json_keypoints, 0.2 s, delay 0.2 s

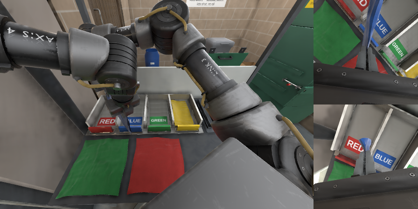R 647 -60 219, 34 4 -94, 12 -99 0, 2. L 457 -84 219, 34 5 -94, 12 -99 0, 2. Base. Head -32 43. Camera 123 -44 564, 62 -38 -68, -52 -85 0
{"right": {"points": [606.3, -64.9, 331.8, 645.7, -49.1, 218.9, 648.4, -71.2, 219.0]}, "left": {"points": [416.1, -89.0, 331.8, 458.0, -94.6, 219.0, 455.3, -72.6, 219.1]}, "base": [0.0, 0.0, 0.000], "head": [-0.551, 0.749]}

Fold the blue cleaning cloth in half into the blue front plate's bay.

{"right": {"points": [604.6, -63.3, 332.6, 644.0, -46.3, 219.8, 647.1, -71.0, 219.9]}, "left": {"points": [414.8, -87.9, 332.5, 456.7, -92.5, 219.7, 454.2, -72.7, 219.7]}, "base": [34.8, -1.3, -0.073], "head": [-0.549, 0.749]}
